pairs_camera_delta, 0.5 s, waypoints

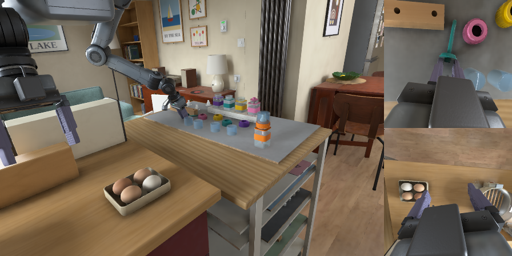R -262 34 391, 30 95 10, -55 26 -79, 94. L -41 -65 1266, 39 74 55, 59 26 -76, 26. Base. Camera 436, -7 -93 -37

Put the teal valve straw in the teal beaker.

R: position x=+0 y=+0 z=+0 | L: position x=+0 y=+0 z=+0 grip=-15
